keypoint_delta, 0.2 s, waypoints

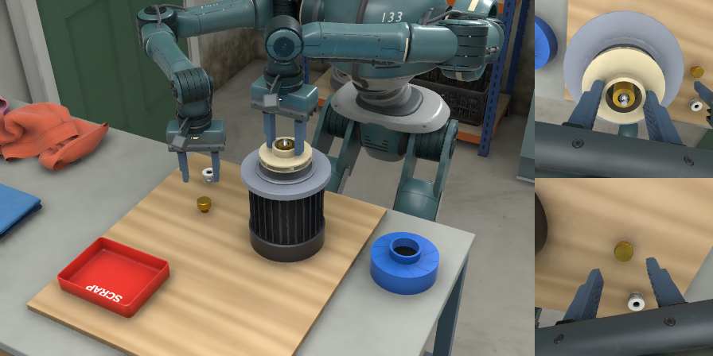R -166 827 1160, 0 100 0, -100 0 2, 52. L 8 693 1063, -1 100 0, -88 -1 48, 47. Base. Camera 936, -2 59 81, 100 3 0

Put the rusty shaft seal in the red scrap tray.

R500500500 L500492500508500495492500505 B500500500
